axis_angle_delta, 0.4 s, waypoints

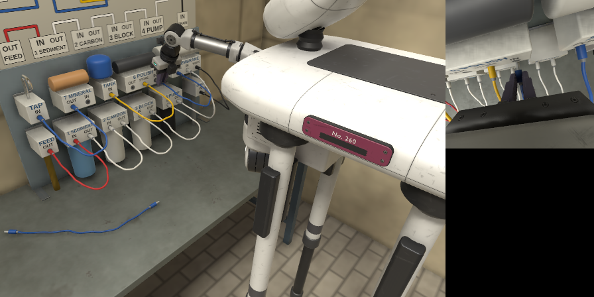R 865 -149 337, 45 0 -90, -2 -100 -1, 13. Base. Camera -154 637 855, 54 -63 -55, -74 -67 3

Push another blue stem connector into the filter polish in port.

position: 1.1 -0.1 -0.2; rotation: -0.47 -0.85 0.24 0.1; gripper: 0.0
base: 0.0 0.0 0.0
